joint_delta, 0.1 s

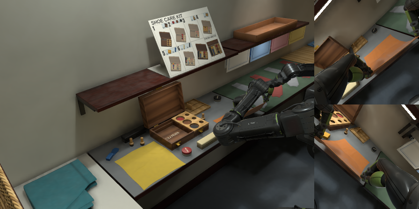R joints 67 56 -68 133 50 -84 63, 423 -171 120, -1 0 -100, 99 16 -1, 0, tips 17 45 125, 27 49 125, 5 41 122, -10 43 56, -22 42 51. L joints 62 26 -64 124 38 -103 69, 427 41 122, -1 -1 -100, -99 14 1, 0, tips 14 -45 125, 27 -48 125, 5 -49 126, -10 -43 56, -22 -42 51. Torso joints 376. Base. Camera -309 1176 913, 69 -54 -48, -64 -77 -6

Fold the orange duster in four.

R502498498508535474504500t501524489i492487494m500495496r500500500l500500500 L513500486506548485527500t504474488i493511495m500513492r500500500l501500501 B500500500
